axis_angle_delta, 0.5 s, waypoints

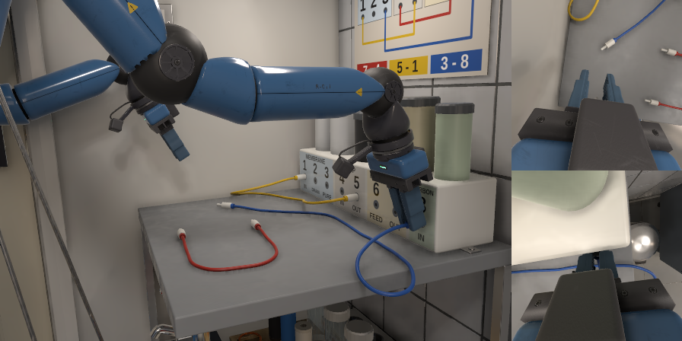R 668 -188 53, 31 0 -95, 0 -100 0, 13. L 360 237 141, 48 3 -88, 2 -100 -3, 26. Camera 199 -763 277, 32 93 -18, 94 -33 -4

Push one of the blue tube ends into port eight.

right position: 0.3 0.0 -0.1; rotation: -0.01 -1.00 0.09 0.7; gripper: 0.0
left position: 0.4 0.0 -0.1; rotation: 0.03 1.00 -0.03 0.2
